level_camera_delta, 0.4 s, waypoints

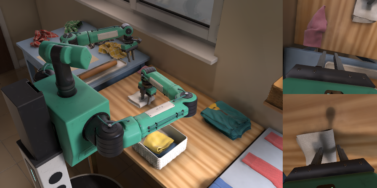R 26 1084 1305, -8 99 7, 68 11 -72, 46. L -67 979 1613, 13 98 -13, -71 0 -70, 26. Base. Camera 1114, 0 62 78, 100 0 0

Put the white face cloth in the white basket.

R500515500 L500500500 B500500500
